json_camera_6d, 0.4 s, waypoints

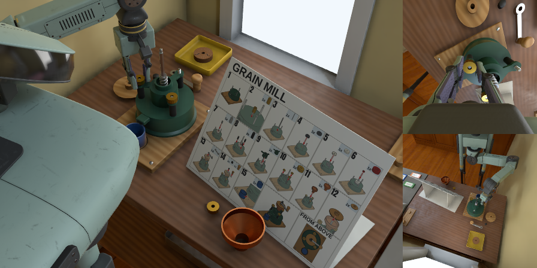R -156 -144 1313, 1 68 73, 90 -32 29, 26. Base. Camera 1004, -1 -68 -73
{"arm": {"position": [-0.156, -0.144, 1.313], "rotation": [-0.436, -0.655, 0.617, 0.900, -0.323, 0.293], "gripper": 0.026}, "base": [0.000, 0.000, 0.000]}

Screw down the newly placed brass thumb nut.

{"arm": {"position": [-0.157, -0.143, 1.314], "rotation": [0.526, -0.622, 0.580, 0.850, 0.385, -0.359], "gripper": 0.017}, "base": [0.000, 0.000, 0.000]}
